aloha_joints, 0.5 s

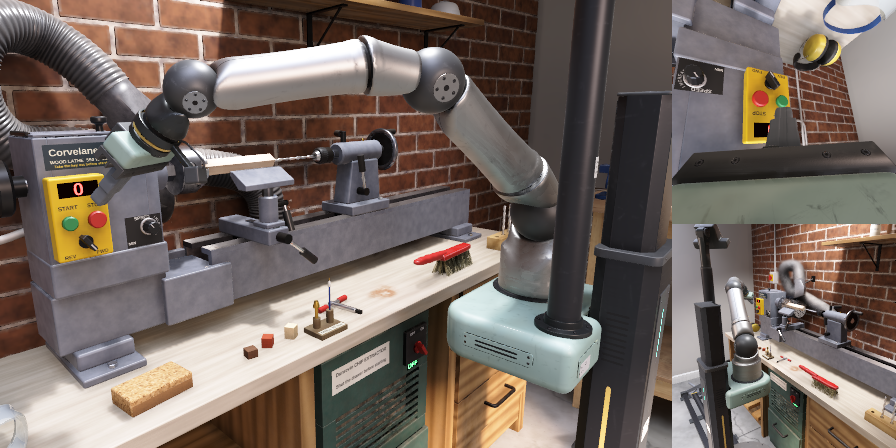R joints -78 45 -22 55 -15 43 44, 436 683 330, 63 38 -68, -51 86 0, 0. Torso joints 454. Base. Camera -320 955 451, 68 -70 -23, -72 -69 -1
[-1.353, 0.786, -0.391, 0.962, -0.263, 0.749, 0.762, 0.00, 0.454, 0.000, 0.000, 0.000]

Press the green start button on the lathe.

[-1.352, 0.807, -0.390, 0.936, -0.264, 0.743, 0.765, 0.00, 0.454, 0.000, 0.000, 0.000]
